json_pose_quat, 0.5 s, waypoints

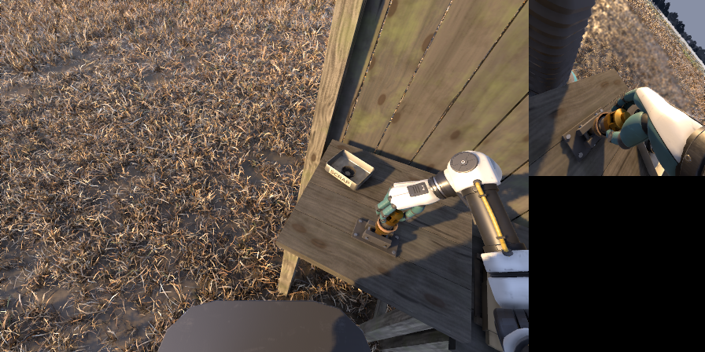R 398 -366 138, 1 0 -100, 9 100 0, 35, tips 15 22 124, 24 72 126, 7 71 126, -10 40 66, -21 39 60. Base. Camera 67 -5 737, 63 1 -78, 1 -100 0
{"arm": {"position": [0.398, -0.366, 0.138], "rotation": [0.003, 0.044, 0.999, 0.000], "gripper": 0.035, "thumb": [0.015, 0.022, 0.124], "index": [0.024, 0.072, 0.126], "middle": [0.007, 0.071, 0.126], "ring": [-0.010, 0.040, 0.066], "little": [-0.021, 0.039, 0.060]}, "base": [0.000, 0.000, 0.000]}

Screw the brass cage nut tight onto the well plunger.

{"arm": {"position": [0.398, -0.367, 0.137], "rotation": [0.001, 0.283, 0.959, -0.003], "gripper": 0.016, "thumb": [0.017, 0.041, 0.120], "index": [0.023, 0.062, 0.123], "middle": [0.006, 0.062, 0.122], "ring": [-0.010, 0.040, 0.061], "little": [-0.020, 0.039, 0.055]}}
